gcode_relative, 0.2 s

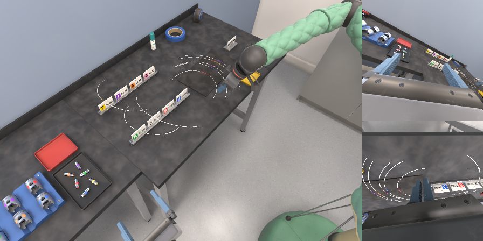R 609 -499 90, 42 -11 -90, 33 94 4, 6. L 818 48 161, 74 -67 -7, -63 -72 29, 110. Camera 675 193 826, 9 -56 -82, -99 -14 -1

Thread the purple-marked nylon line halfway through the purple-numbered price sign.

T1 G91 G1 X-13.1 Y-23.0 Z-1.8 A0.4 B0.9 C-7.8 S8.2
